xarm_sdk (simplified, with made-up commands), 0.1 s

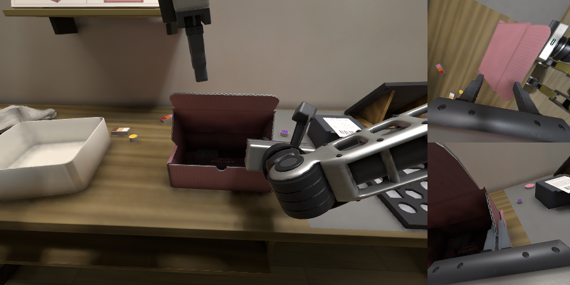R 506 -95 97, 95 -3 -30, -4 -100 -3, 2. L 505 55 257, 13 -10 -99, -97 -22 -10, 63. Base. Head 3 32. Camera 129 5 330, 85 5 -53, 6 -100 0
right.set_servo_cartesian([505.5, -95.5, 96.5, -173.9, -72.2, -8.3])
right.set_gripper_position(16)
left.set_servo_cartesian([505.1, 54.5, 256.7, -174.0, -6.9, -78.1])
left.set_gripper_position(485)
base.move(0.0, 0.0, 0.0)
head.move(3.3, 32.2)

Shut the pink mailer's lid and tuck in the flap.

right.set_servo_cartesian([506.2, -95.7, 95.8, -173.3, -72.0, -8.9])
right.set_gripper_position(23)
left.set_servo_cartesian([511.8, 33.3, 246.8, -176.5, -2.7, -84.9])
base.move(0.2, 0.0, 0.0)
head.move(3.2, 32.2)
